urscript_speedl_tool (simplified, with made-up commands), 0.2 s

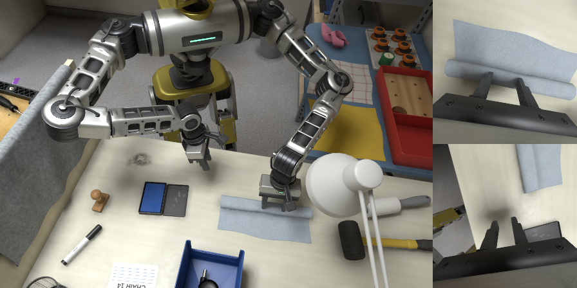R -14 791 539, 24 97 -3, -13 0 -99, 28. L 193 850 420, -2 99 -10, -99 0 14, 50. Base. Camera 1632, 2 79 61, 100 -2 0

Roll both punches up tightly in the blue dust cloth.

right: speedl(in_tool([0.000, 0.000, 0.000, 0.00, 0.00, 0.00]), a=5)
right: rq_move(190)
left: speedl(in_tool([0.076, -0.003, 0.003, -0.02, 0.14, 0.00]), a=5)
left: rq_move(139)
set_base([0.000, 0.000, 0.00])
